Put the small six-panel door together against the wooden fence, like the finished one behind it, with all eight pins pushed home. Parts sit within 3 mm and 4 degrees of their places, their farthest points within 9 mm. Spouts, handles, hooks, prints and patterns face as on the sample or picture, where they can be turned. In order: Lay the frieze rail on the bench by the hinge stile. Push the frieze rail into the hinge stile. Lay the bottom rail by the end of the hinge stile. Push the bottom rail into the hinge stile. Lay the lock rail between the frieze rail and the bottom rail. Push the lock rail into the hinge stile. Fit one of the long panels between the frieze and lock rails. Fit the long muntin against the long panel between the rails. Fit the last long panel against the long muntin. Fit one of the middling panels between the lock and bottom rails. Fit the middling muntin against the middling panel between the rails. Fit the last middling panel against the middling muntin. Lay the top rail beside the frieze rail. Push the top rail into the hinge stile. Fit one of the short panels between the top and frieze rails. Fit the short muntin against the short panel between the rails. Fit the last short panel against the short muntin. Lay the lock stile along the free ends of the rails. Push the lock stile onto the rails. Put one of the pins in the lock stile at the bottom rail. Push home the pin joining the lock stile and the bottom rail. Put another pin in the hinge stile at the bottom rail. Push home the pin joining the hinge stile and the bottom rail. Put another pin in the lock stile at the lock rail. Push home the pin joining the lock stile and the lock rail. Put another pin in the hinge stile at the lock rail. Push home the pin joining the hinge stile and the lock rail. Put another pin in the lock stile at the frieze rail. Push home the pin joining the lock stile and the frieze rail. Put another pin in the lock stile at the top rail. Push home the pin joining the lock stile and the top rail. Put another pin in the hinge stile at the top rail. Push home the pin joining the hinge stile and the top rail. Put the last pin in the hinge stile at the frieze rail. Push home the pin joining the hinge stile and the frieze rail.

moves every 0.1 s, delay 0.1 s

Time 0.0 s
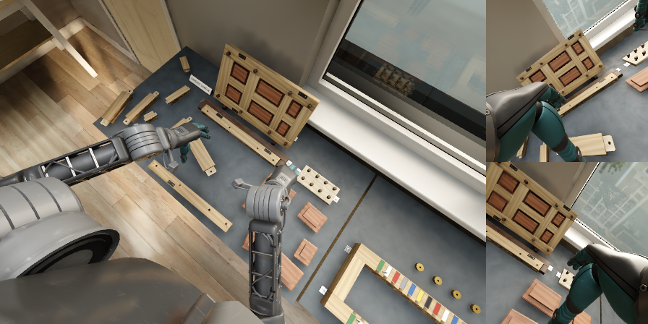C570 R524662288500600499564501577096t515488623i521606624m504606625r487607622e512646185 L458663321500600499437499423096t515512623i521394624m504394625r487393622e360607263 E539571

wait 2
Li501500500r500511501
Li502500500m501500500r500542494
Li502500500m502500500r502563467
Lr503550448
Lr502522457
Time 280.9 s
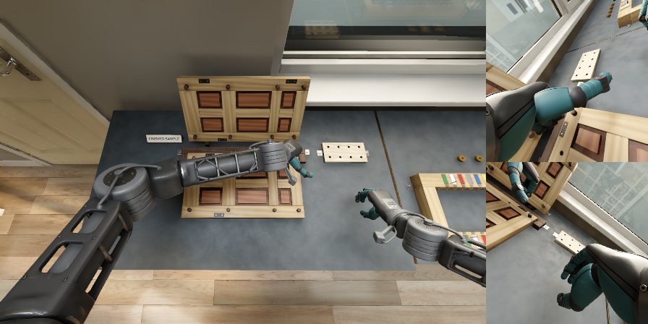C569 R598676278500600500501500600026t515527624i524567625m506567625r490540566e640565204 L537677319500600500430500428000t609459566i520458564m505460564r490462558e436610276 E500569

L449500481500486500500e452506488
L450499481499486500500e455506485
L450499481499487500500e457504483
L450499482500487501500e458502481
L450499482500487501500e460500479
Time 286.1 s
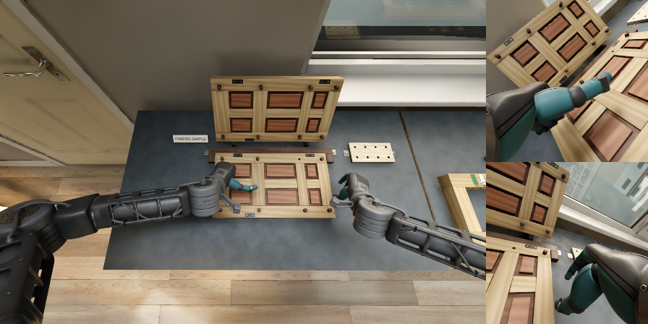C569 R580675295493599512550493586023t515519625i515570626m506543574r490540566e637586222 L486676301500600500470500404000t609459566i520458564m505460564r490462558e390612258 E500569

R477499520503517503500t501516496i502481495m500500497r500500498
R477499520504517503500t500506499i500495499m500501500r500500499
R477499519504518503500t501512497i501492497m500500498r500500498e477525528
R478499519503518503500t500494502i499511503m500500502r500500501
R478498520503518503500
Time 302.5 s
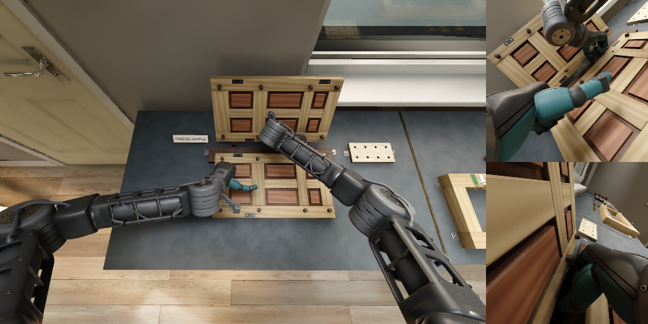C569 R549694342501599517600500497021t515521624i515572625m506543574r490540566e575620266 L486676301500600500470500405000t609459566i520458564m505460564r490462558e390612258 E500569

Rt500504500i500495500
Rt499500500i500499500
Rt500504499i501495499m500500499r500500499
R500501500t500506498i501493498m500500497r500500497
Rt500508498i500492498
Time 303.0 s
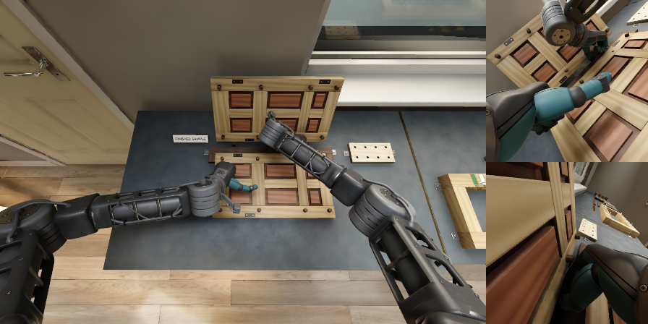C569 R549694342501599517600500497015t516525624i516567625m506543574r490540566e575620266 L486676301500600500470500405000t609459566i520458564m505460564r490462558e390612258 E500569

Rt500504499i500497499m500500497r500500497
Ri500498500m500500497r500500497
Rt500501500i500500501m500500497r500500497
Rm500500497r500501498
Rt500502500i500499500
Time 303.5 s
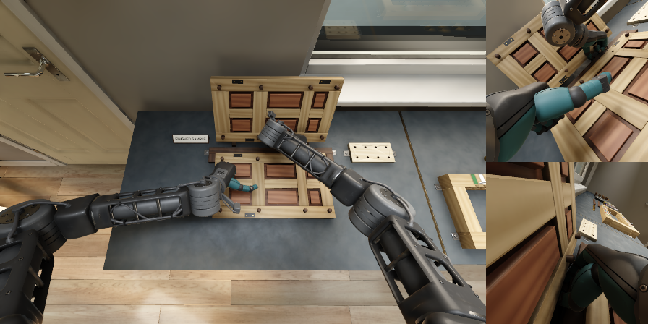C569 R549694342501599517600500497011t516528623i516564625m506544569r490540561e575620266 L486676301500600500470500405000t609459566i520458564m505460564r490462558e390612258 E500569

Rt500503500i500497499
Ri500498499
hold
hold
R500499499m500500501
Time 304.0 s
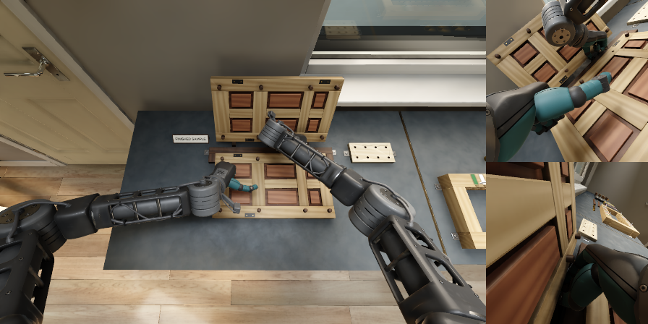C569 R549694342501599517600500497011t516528624i516563624m506544567r490541560e575620266 L486676301500600500470500405000t609459566i520458564m505460564r490462558e390612258 E500569

R500498500
R500498500
R500498500
R500498500t499502500
R500498500
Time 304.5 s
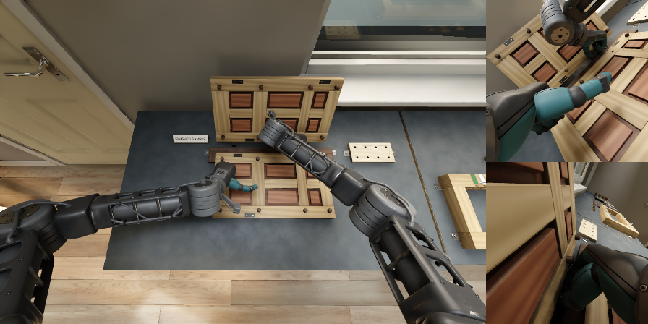C569 R549693343501599517600500497009t516529624i516563624m506543568r490541560e575620266 L486676301500600500470500405000t609459566i520458564m505460564r490462558e390612258 E500569

R500498500
Ri500499500
Rt500501500
Rt500503500i499500501m500500506r500499506
Ri499499501
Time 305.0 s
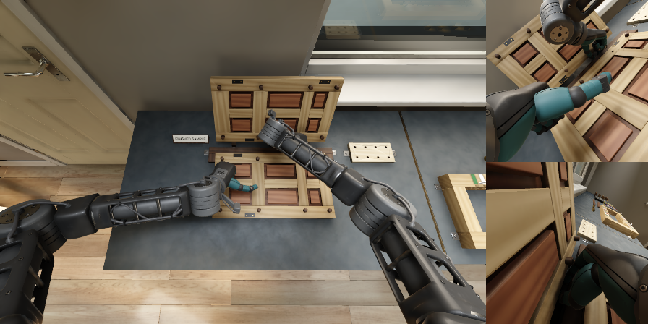C569 R549692343501599517600500497007t515531624i516562624m506543568r490541560e575620266 L486676301500600500470500405000t609459566i520458564m505460564r490462558e390612258 E500569

Rt500503501
Rt500503500i501496500
Rt500499500i501495500
hold
Ri500495500
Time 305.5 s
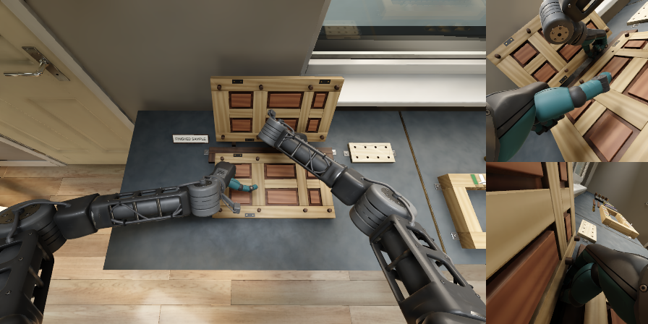C569 R549692343501599517600500497004t515533624i516559626m506543574r490540566e575620266 L486676301500600500470500405000t609459566i520458564m505460564r490462558e390612258 E500569

Rt500504499i500497499
Rt500506499i500496498m500500497r500500498
Rt500506499r500500497
R500501499i501496499m500500497r500500497
Rm500500497r500500497
Rm500500497
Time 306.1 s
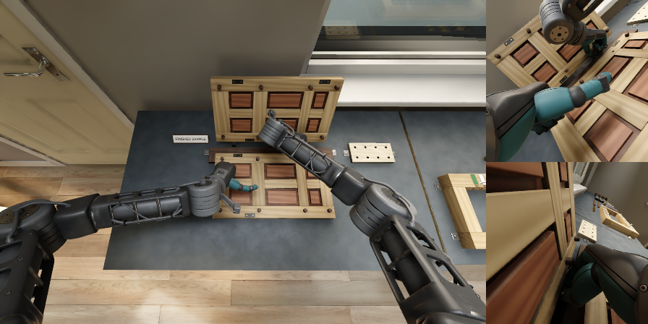C569 R549692343501598517600500497001t515534624i516557625m506544571r490540563e575620266 L486676301500600500470500405000t609459566i520458564m505460564r490462558e390612258 E500569

Rt500505499i500496499r500501498
Rt500504499i500497499
Rt500501500i500499500m500500501r500500501
Rt500498500i500502500
Rt500497500i500503500
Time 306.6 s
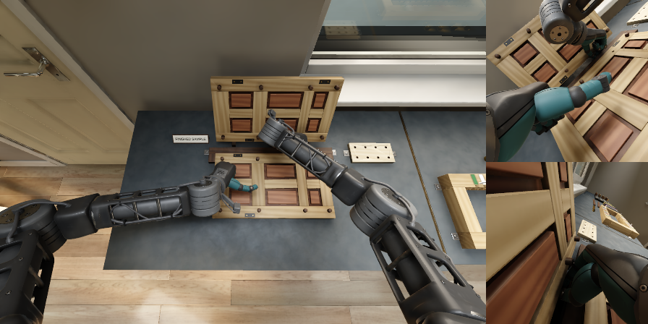C569 R549692343501598517600500497001t515534624i516556625m507544569r490541561e575620266 L486676301500600500470500405000t609459566i520458564m505460564r490462558e390612258 E500569

Ri500503500
hold
hold
R499500500500500499500
hold
R499500500500500499500i499501500
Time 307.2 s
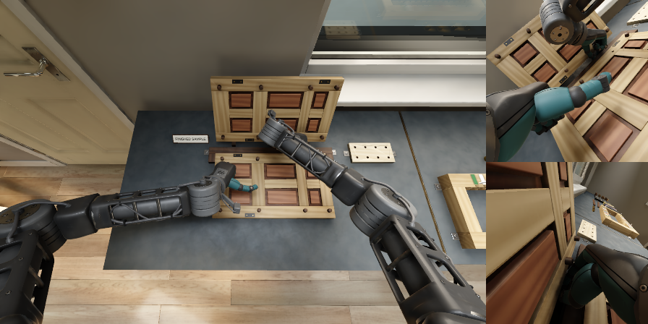C569 R549692343501599517600499497005t515531624i517559625m507544569r490541562e575620266 L486676301500600500470500405000t609459566i520458564m505460564r490462558e390612258 E500569

R500501500500500498500t500501500
hold
R500500500500500499500
R500500499500500499500
R500501499500500498500
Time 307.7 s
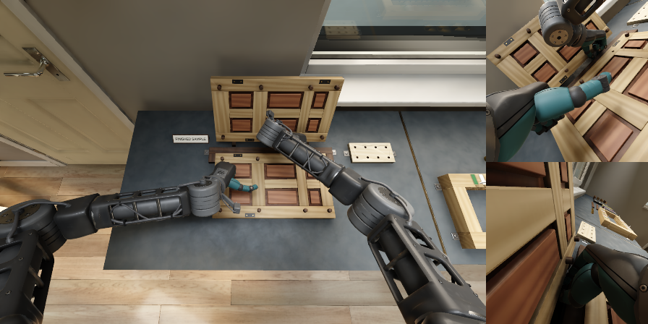C569 R549692343504598517600497497005t515532624i516559625m507544570r490541562e574620266 L486676301500600500470500405000t609459566i520458564m505460564r490462558e390612258 E500569

R499501500
R499501500500500498500
Rt500501500i501500501
R500500500500500499500
R500500500500500499500
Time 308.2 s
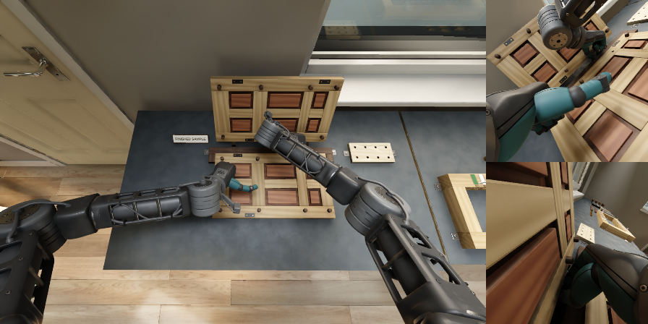C569 R548692343507598517600494497005t515532624i516560625m507544570r490541562e572620267 L486676301500600500470500405000t609459566i520458564m505460564r490462558e390612258 E500569

R500500500500500498500
R499500500i500499499
R499500500500501498500e498496502
hold
R500500500500500498500
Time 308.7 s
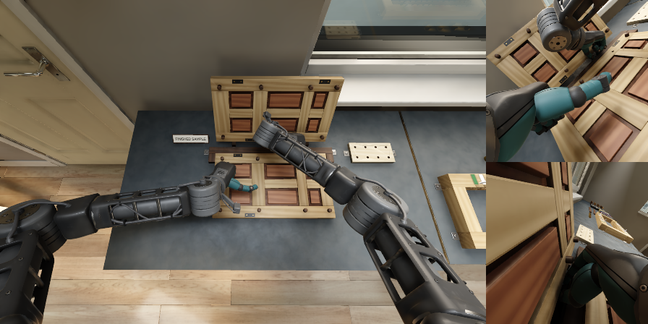C569 R548693342510598517600491497005t515532624i517559625m507544570r490541562e571619267 L486676301500600500470500405000t609459566i520458564m505460564r490462558e390612258 E500569

Ri499500500
R499501500500500499500t500501499
hold
hold
hold
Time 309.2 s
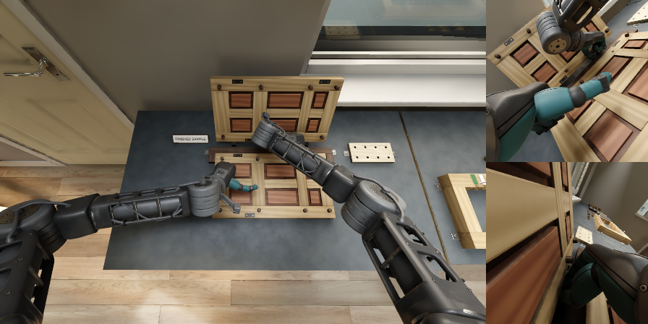C569 R548693343512598517599489496004t516533624i516560625m507544570r490541562e570619268 L486676301500600500470500405000t609459566i520458564m505460564r490462558e390612258 E500569

Rt499503501i499501500m500500505r500499504
hold
Rt500499500i500499500r500500503
Rt501502499i501494499m499500500r500501500
Rt500505498i501492498m500500497r500500497
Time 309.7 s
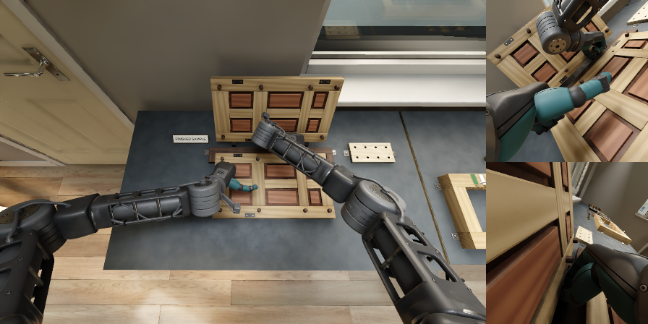C569 R548693343512598517599489497004t515533624i516561625m507544574r490540566e570619268 L486676301500600500470500405000t609459566i520458564m505460564r490462558e390612258 E500569

Rt500506498r500500497
Rt500507498m500500497r500500497
Ri501494498m500500497r500500497
Rm500500497r500500497
Rm500500497r500500497
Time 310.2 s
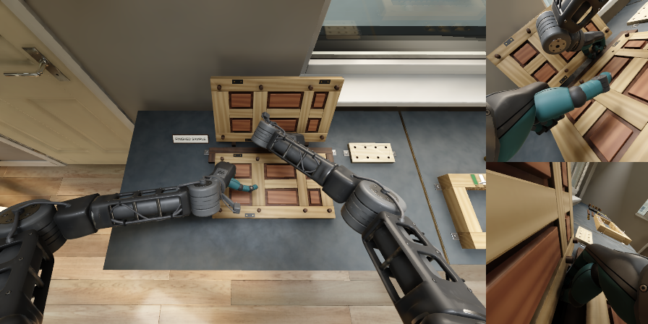C569 R548693343512598517599489497002t515534624i516558625m506544570r490540561e570619268 L486676301500600500470500405000t609459566i520458564m505460564r490462558e390612258 E500569

hold
Rm500500497r500501498
hold
R500500499
R500499499m500500498r500501499
R500499499
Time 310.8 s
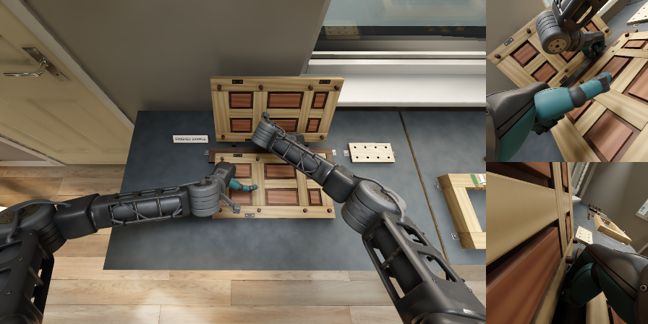C569 R548692343512598517599489497000t516535624i516556624m507544565r490541558e570619268 L486676301500600500470500405000t609459566i520458564m505460564r490462558e390612258 E500569

R501498500
R501498500
Rt500501500i500499500
Rt500498501i500501501m500500502r500500501
Rm500500503r500500502
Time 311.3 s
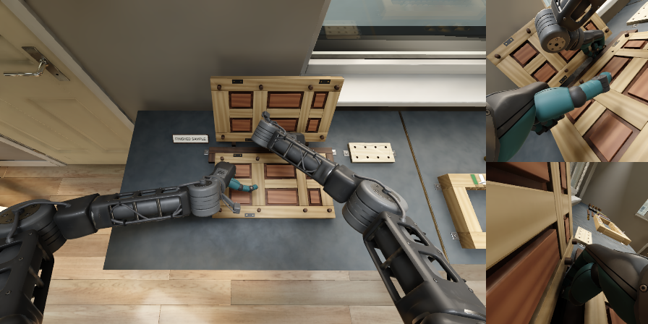C569 R548691343512598517599489497000t516539623i517554624m507544564r490542557e570619268 L486676301500600500470500405000t609459566i520458564m505460564r490462558e390612258 E500569

Rt500499500
Rt500501500i500499500m500500502r500499502
hold
Rt500501501i500498501m500500507r500498507
Rt499491501i498511501m500500503r500499506
Ri498512500m500500505
